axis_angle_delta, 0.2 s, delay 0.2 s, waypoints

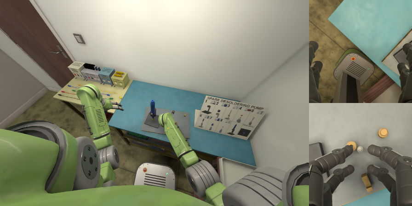R 478 -54 63, 37 -15 -91, -39 -92 -1, 22, tips 18 -19 147, 18 19 146, -18 19 146, -18 -19 147. L 415 359 233, 18 -2 -98, 60 -79 13, 126, tips 18 74 147, 18 -74 147, -18 -74 147, -18 74 147. Base. Camera 104 12 852, 57 9 -82, 15 -99 0

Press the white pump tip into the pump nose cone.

right position: 0.0 0.0 -0.5; rotation: -0.36 -0.53 0.77 0.4; gripper: 2.1; thumb: 0.0 0.0 0.0; index: 0.0 0.0 0.0; middle: 0.0 0.0 0.0; ring: 0.0 0.0 0.0
left position: 0.0 0.0 0.0; rotation: 0.32 -0.95 0.02 0.1
base: 0.0 0.0 0.0
